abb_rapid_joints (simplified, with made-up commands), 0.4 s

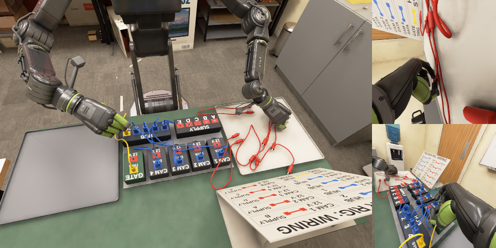R joints 51 37 -47 74 103 -51 -23, 587 -120 174, -7 56 -83, 76 57 32, 11, tips 17 29 106, 17 66 108, 6 44 74, -10 40 66, -21 39 60. L joints 53 43 -81 62 7 -66 44, 566 511 13, -15 76 -64, -98 -19 0, 1, tips 17 -33 107, 21 -56 108, 6 -44 67, -10 -40 59, -21 -39 54. Torso joints 431. Base. Camera 918 -28 625, -54 16 -82, 21 98 5
T_ROB_R: MoveAbsJ [51.1,37.1,-47.0,74.0,102.8,-50.9,-23.4], v10, fine, tool0;
T_ROB_R: g_MoveTo 11.2;
T_ROB_R: Set_thumb [17.3,28.5,106.2];
T_ROB_R: Set_index [17.4,65.9,107.7];
T_ROB_R: Set_middle [6.1,43.5,73.7];
T_ROB_R: Set_ring [-9.9,40.1,65.8];
T_ROB_R: Set_little [-21.1,39.4,59.7];
T_ROB_L: MoveAbsJ [53.4,43.4,-80.6,61.7,7.3,-66.3,44.2], v10, fine, tool0;
T_ROB_L: g_MoveTo 1.5;
T_ROB_L: Set_thumb [16.7,-33.3,107.0];
T_ROB_L: Set_index [20.7,-55.8,107.6];
T_ROB_L: Set_middle [6.4,-43.8,67.0];
T_ROB_L: Set_ring [-9.7,-40.0,59.5];
T_ROB_L: Set_little [-21.1,-39.4,53.9];
Set_torso [431.4];
Set_base [0.0,0.0,0.0];

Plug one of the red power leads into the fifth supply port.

T_ROB_R: MoveAbsJ [51.1,37.2,-47.0,74.1,102.8,-50.9,-23.3], v10, fine, tool0;
T_ROB_R: g_MoveTo 11.3;
T_ROB_R: Set_thumb [17.2,28.7,106.2];
T_ROB_R: Set_index [17.3,65.8,107.6];
T_ROB_R: Set_middle [5.7,43.9,73.3];
T_ROB_R: Set_little [-20.8,39.4,59.8];
T_ROB_L: MoveAbsJ [54.8,46.0,-79.5,66.5,8.5,-69.1,41.9], v80, fine, tool0;
T_ROB_L: g_MoveTo 0.0;
T_ROB_L: Set_thumb [19.7,-47.9,98.9];
T_ROB_L: Set_index [21.6,-43.0,99.9];
T_ROB_L: Set_middle [6.4,-44.8,63.4];
T_ROB_L: Set_ring [-9.7,-41.7,55.9];
T_ROB_L: Set_little [-21.2,-40.6,51.3];
Set_base [-0.1,0.0,0.0];
